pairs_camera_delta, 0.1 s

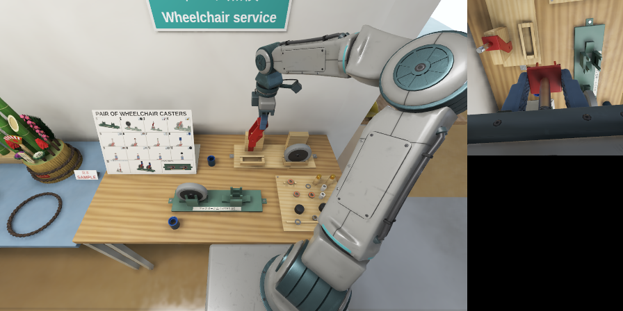R 102 -121 719, 0 63 78, -1 78 -63, 40. Base. Head 0 51. Camera 799, 0 -63 -78

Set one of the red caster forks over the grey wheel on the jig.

position x=-63 y=+32 z=-22 rotation rx=-0.2 ry=-0.3 rz=+0.1 grip=-10 | base forward=+0 left=+0 turn_left=+0.0
